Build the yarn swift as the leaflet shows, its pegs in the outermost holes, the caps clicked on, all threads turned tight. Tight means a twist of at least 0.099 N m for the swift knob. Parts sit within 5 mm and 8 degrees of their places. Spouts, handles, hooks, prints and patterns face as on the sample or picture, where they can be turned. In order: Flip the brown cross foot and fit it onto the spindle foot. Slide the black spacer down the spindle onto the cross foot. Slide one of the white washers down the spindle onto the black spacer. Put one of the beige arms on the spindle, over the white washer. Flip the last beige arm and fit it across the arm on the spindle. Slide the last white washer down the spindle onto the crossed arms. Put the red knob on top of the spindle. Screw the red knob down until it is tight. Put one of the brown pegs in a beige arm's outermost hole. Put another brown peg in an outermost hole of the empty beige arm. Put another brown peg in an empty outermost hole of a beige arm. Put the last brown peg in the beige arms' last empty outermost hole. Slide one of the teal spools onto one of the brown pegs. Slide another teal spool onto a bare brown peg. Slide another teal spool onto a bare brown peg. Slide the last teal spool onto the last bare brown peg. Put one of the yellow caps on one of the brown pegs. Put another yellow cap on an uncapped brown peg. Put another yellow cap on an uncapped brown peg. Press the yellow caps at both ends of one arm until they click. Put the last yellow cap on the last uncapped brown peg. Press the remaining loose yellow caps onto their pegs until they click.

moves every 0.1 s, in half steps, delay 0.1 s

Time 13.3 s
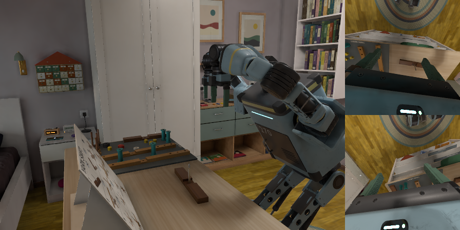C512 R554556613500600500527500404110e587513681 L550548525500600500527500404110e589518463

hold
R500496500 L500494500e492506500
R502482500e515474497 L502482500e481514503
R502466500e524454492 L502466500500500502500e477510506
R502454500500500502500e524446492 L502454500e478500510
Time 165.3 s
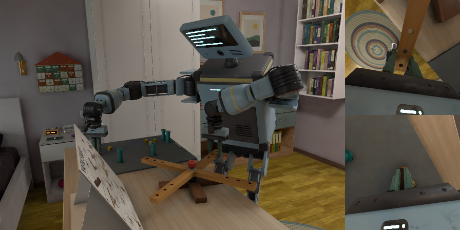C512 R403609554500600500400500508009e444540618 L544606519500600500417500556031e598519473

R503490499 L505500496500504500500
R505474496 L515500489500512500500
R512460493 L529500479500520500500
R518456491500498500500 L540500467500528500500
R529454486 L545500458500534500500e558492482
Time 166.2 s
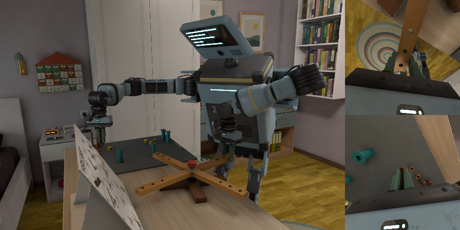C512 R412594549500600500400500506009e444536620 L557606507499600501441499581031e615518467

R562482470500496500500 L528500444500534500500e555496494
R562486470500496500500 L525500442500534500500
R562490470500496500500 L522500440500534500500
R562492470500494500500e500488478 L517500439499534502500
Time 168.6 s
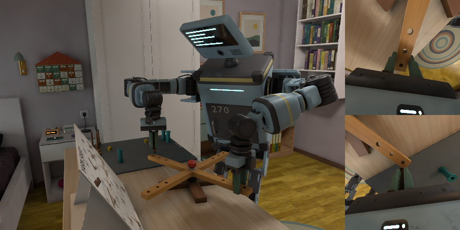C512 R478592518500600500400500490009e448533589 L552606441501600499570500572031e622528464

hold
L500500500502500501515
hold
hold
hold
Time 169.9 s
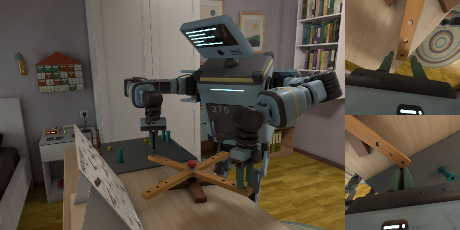C512 R478592518500600500400500490009e448533589 L555599438500600500570500572046e626524464

L500500500
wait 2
L500500500500500500460
L500500500500500500460
L500500500500500500460
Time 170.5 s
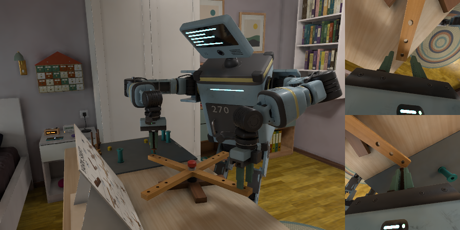C512 R478592518500600500400500490009e448533589 L555599438500600500570500572038e625524464

L500500500500500500469
hold
hold
R498500492 L500502500
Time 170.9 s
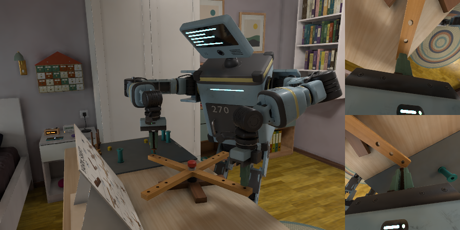C512 R478592518500600500400500490009e448533589 L555599438500600500570500572000e625524464

R496502478 L500508500
R497504476 L499510497
R499506487 L499508497
R498508499499500502500 L500504500
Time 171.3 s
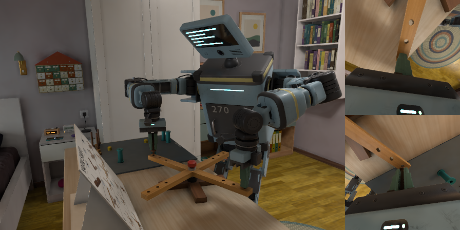C512 R477593515501600500400501490009e449534587 L555601438500600501570500572000e625525464

R499510504
R501510503 L500502500
R500510500
R501514498 L500504500
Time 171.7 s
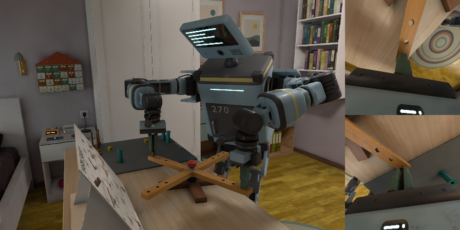C512 R477595515500600500400500490009e449535587 L555601438500600500570500572000e625525464

R501520498 L500510500
R501526498 L500516500
R499532497 L500524500
R499534497 L501528498
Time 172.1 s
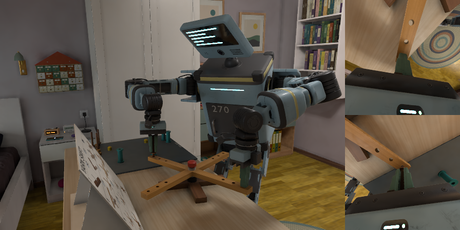C512 R477596515499600499400499490009e449535586 L555600438499600499570501572000e625525464

L501530498503500499500
hold
hold
R499516497 L501516498
R499502497 L499504497
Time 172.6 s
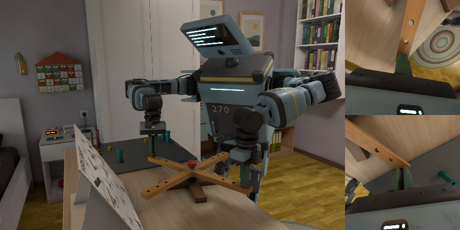C512 R477596515499600499400499490009e449535586 L555600438499600499570501572000e625525464

R501500498 L499502497
R501500498500500500500 L501500498
hold
L500500500
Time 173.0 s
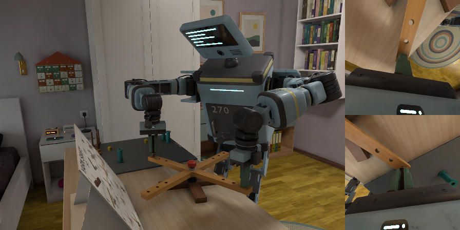C512 R477595515500600500400500490009e449535586 L555600438500600500570500572000e625525464

R499498502
R499488504 L499496502
R500480507 L499494502
R503484514501500498500 L499496502
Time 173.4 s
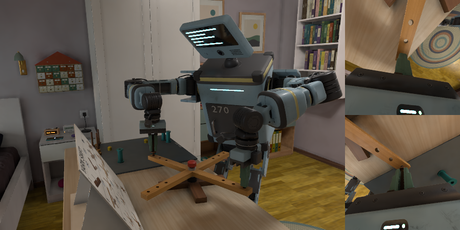C512 R477594515500600500400500490009e449535587 L555599438499600500570500572000e626525464

R504494519
R503500514
hold
hold
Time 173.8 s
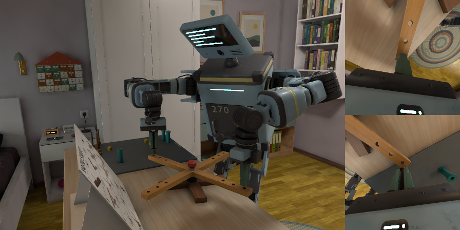C512 R478592518500600500400500490009e448534589 L555599438499600500570500572000e626524464

hold
hold
R497506486497500501500 L500506500
R496510473494500501500 L499512497
R499512480 L501512496
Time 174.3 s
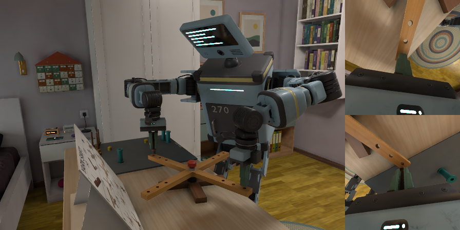C512 R477593516500600499400500490009e448534589 L555600439499600500570500572000e626525464

R502510494 L501506498
R501510503 L500504500
R499510504e499498502
R499512502 L500504500
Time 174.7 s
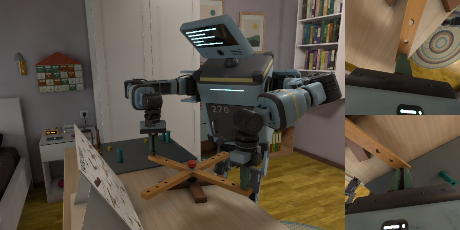C512 R478595515500600498400500490009e449535587 L555601438499600500570500572000e625526464

R500514500
R500520500 L500510500
R500526500 L500516500
R498528499 L500520500
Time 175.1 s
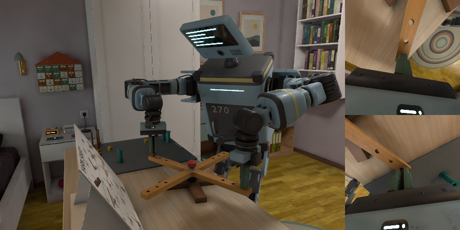C512 R478596515500600498400500490009e449535587 L555601438499600500570501572000e625526464

R498532499 L500522500
L500522500
hold
R500520500
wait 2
R500526500 L500524500
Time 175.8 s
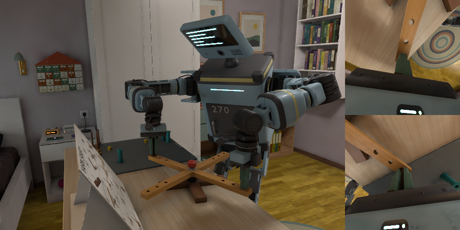C512 R478598515500600497400499490009e449537587 L555601438499600500570501572000e625526464

R500532500 L500528500
R498538499 L500532500
R498542499 L500538500
R498542499
hold
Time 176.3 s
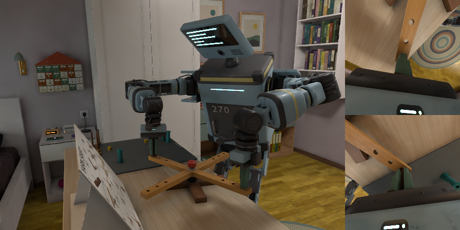C512 R478599515500600497400499490009e449537587 L555601438499600499570502572000e625526464

R498532499 L500534500
R498520499 L500526500
R498510499 L502514501
R498504499 L502502501
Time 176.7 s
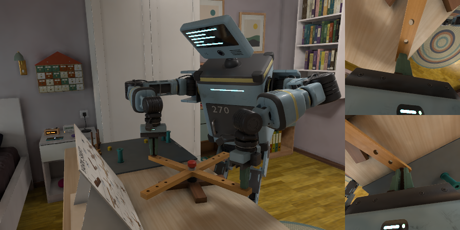C512 R478598515500600498400500490009e449537587 L555601438499600499570501572000e625526464

R500502500 L500500500
L500500500
hold
hold
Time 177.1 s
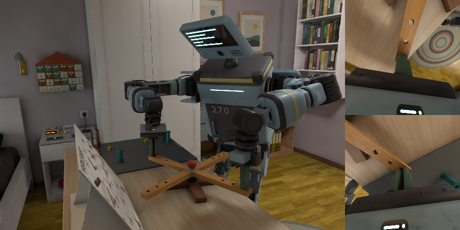C512 R478598515500600498400500490009e449537587 L555601438499600500570500572000e625526464

R500502500500500500521 L500502500500500500540
L500502500500500500540e499494502
L500502500500500500540
L500500500500500500532
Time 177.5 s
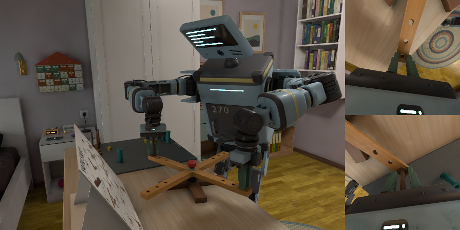C512 R478598515500600498400500490030e449537587 L555601438499600500570500572028e625526464

hold
hold
R500498500
R500480500 L499490516500492500500
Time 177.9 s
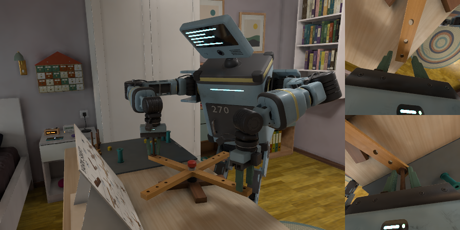C512 R478598515500600498400500490030e449537587 L555601438499600500570500572052e625525464

R498454499 L498476538500482500500
R496428502 L496474565501464498500
R491408506 L497482590501448498500
R478408519500496500500e496454524 L496490601501440498500
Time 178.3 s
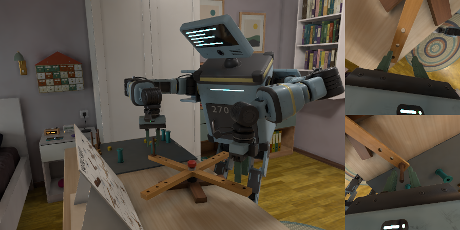C512 R477587515500600498400500490030e449533588 L554596448500600500554500584052e627522465

R460416531501494498500 L495492603500436500500
R440442546503492499500e494482527 L495492603500436500500e489468509
R426470556503490499500e484496566 L496494601501436498500e480464511
R418492563501490498500e483504578 L495492603501436498500e476470510
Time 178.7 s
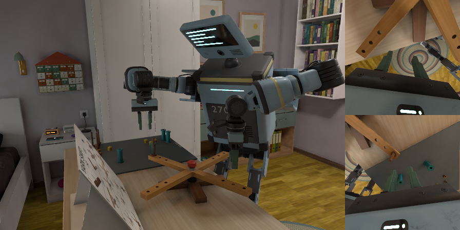C512 R467571523500600499401500485030e447525595 L553594471499600500511501599052e627515466

R417504564500490500500e487508579 L493490602501436498500e473472511
R417516565502490501500 L496494601501436498500e464472514
R418514563500490500500 L496492601500436500500
R418516563501490498500 L496494601500436500500
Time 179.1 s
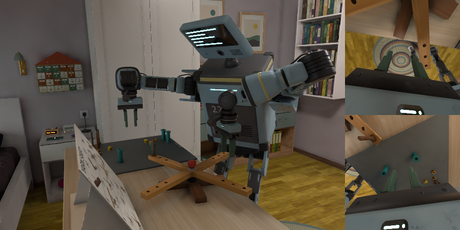C512 R449572536500600499403500477030e444527611 L552592493500600500464500593052e621508469

R418512563503490499500 L494496598500438500500
R418514563502490501500 L496510577501454498500
R418516563500490500500 L498522549501472498500
R418516563500490500500e506504548 L499520523501486498500
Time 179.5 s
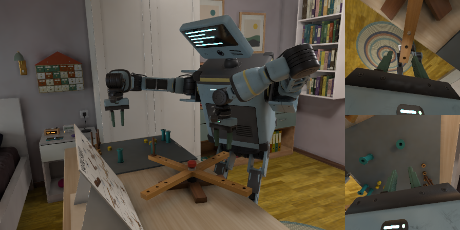C512 R431575550500600499405500470030e444531624 L551593511500600499432501573052e610503473

R419514561502490501500 L500510507
R417512562502490501500
R418516563503490499500 L500502500502500501500
R419516561501490498500
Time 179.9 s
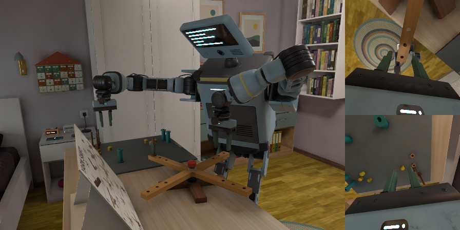C512 R413578564500600499407500463030e445532633 L551595513501600500429501571052e607504474

R423520559500490500500
R441526544500492500500
R465532527502494501500
R485524511
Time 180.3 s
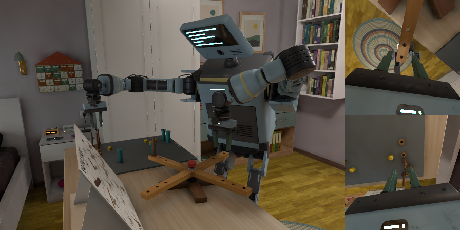C512 R399583575501600500410501457030e446534635 L551595513500600500429500571052e607504474

hold
hold
hold
hold
R498520499 L500526500
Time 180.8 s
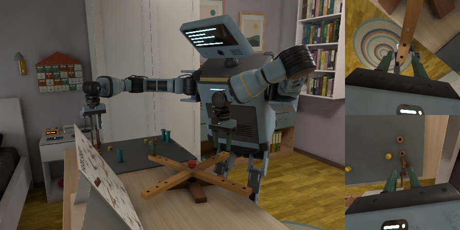C512 R398585576500600500410500456030e446534635 L551595513500600500429500571052e607504474

R497544501 L502550501497498501500
R499568502 L501556503
R499578502497500501500 L499542502e480518501
R502574501e498512499 L500524500
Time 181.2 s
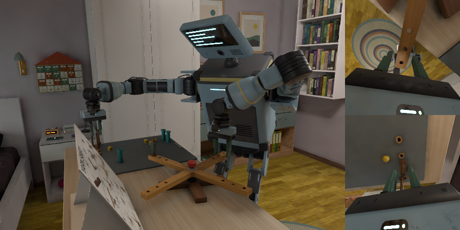C512 R397596576500600500410500456030e446537635 L551604514500600499429501570052e604508473

R500558500 L500506500
R500540500
R502530501
R500514500
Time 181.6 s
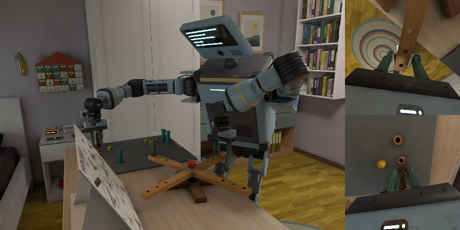C512 R397607576500600499410500457030e446539635 L551606513500600499429501570052e603509474

R500506500
hold
hold
R501498498500500500470 L500500500500500500471
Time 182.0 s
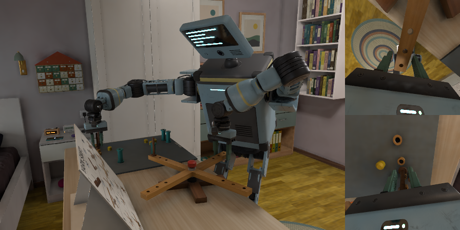C512 R397609576500600499410500457030e445540635 L551606513500600499429501570052e603509474

hold
hold
hold
hold
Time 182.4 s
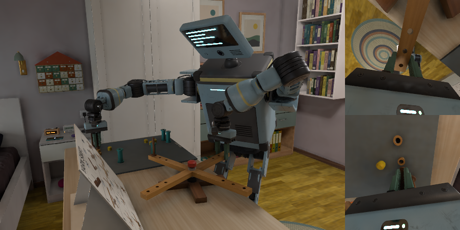C512 R397608576500600499410500457009e445540635 L551606513500600499429501570031e603509474

hold
R500498500 L501500498
R506482495 L510500490500508500490
R516464487 L520500477500516500500
R535458473 L532500464500526500500
R549464463 L538502451500534500500
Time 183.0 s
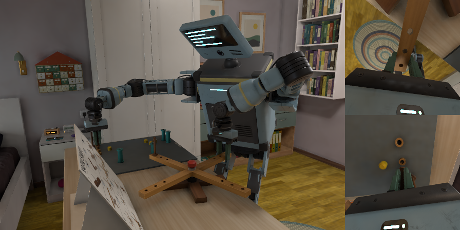C512 R399604574500600499410500456009e446539635 L553606511500600499433501574031e606509472

R559470456 L538500444500536500500
R565478450 L535500442501536498500e562500487
R571484446500500500500 L529500440501536498500e557498491
R571488446 L525500439500536500500e560518487
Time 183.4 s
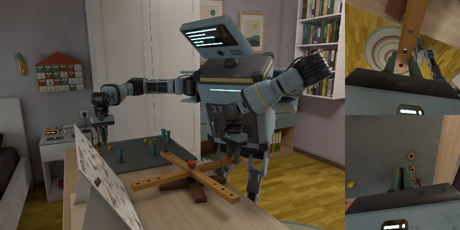C512 R411598565500600499410500457009e445537634 L561606500500600500456500590031e619510469

R571490446 L521500437500536500500e561532486
R571490446 L518502435500536500500
R571490446500500500500 L512502433500536500500
R569490448e495492461 L506500434498536499500
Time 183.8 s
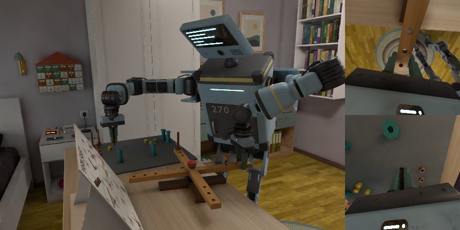C512 R427595554500600500410500457009e444536629 L566606486499600500483499598031e632515466

R569490448e496490456 L502500433498536499500
R571488446e497492454 L497500433500536500500
R572490448500500500500e498494446 L493500432500536500500
R571490446 L489500434499536502500
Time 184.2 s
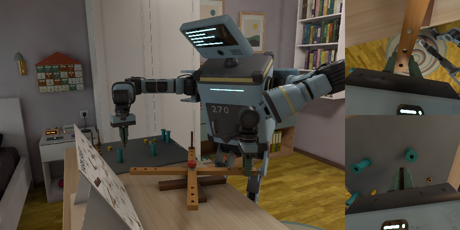C512 R442593542500600500410500457009e444535619 L567606472500600501511499599031e636517466

R571490446 L484500435499536502500
R569488448 L478498437499536502500
R569490448 L472500438499536502500
R569492448 L469500440499536502500e465510498
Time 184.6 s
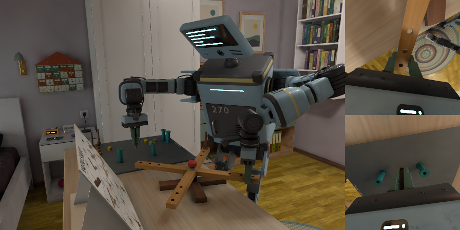C512 R458591531500600500410500457009e444534607 L564606458500600501538499592031e634520465

R565496450 L465498442499536502500
R558502455 L461498447499536502500
R544514467 L466500457501528503500
R528520480e508502474 L474500470501520503500
